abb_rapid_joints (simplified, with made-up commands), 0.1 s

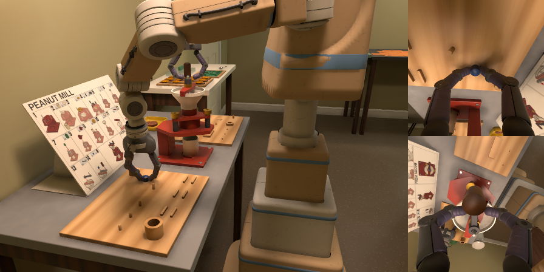R joints 119 -5 -112 88 -65 29 -13, 373 -34 267, -1 2 -100, -96 -29 0, 28, tips 0 -23 130, 0 22 131. L joints 85 21 -125 72 -46 9 -28, 442 225 28, 2 -14 -99, 99 12 0, 14, tips 0 14 146, 0 -16 146. Torso joints 523. Base. Camera 64 969 478, 23 -90 -37, -97 -24 -2
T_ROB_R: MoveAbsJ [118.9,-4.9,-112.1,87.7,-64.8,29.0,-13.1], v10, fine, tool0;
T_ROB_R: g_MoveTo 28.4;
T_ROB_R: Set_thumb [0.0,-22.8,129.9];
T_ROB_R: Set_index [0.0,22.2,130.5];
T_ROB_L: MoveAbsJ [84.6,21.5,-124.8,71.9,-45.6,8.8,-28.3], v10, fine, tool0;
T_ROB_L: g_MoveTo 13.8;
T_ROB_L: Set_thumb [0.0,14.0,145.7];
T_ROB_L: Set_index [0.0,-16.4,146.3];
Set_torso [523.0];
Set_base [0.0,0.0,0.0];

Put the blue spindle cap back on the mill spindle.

T_ROB_R: MoveAbsJ [121.0,-4.8,-111.2,87.0,-65.9,31.2,-13.7], v100, fine, tool0;
T_ROB_R: g_MoveTo 27.8;
T_ROB_R: Set_thumb [0.0,-23.3,129.9];
T_ROB_R: Set_index [0.0,22.1,130.6];
T_ROB_L: MoveAbsJ [84.6,21.4,-124.8,71.8,-45.5,8.8,-28.4], v10, fine, tool0;
T_ROB_L: g_MoveTo 0.2;
T_ROB_L: Set_thumb [0.0,9.2,144.3];
T_ROB_L: Set_index [0.0,-8.6,143.7];
Set_base [0.0,0.2,0.0];
